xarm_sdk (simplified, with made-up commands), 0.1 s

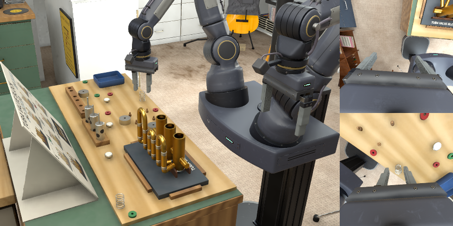R 341 -287 930, 0 0 -100, 71 -71 0, 40. L 266 376 1124, 0 0 -100, 0 -100 0, 110. Base. Camera 856 996 1583, -39 -79 -48, -90 44 1
right.set_servo_cartesian([340.6, -286.5, 930.2, 179.9, -0.1, 45.0])
right.set_gripper_position(311)
left.set_servo_cartesian([265.6, 375.8, 1124.1, 180.0, 0.1, 0.0])
left.set_gripper_position(850)
base.move(0.0, 0.0, 0.0)

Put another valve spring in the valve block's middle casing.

right.set_servo_cartesian([339.5, -290.5, 929.7, 179.9, -0.1, 44.9])
left.set_servo_cartesian([265.5, 375.8, 1124.1, 180.0, 0.1, 0.0])
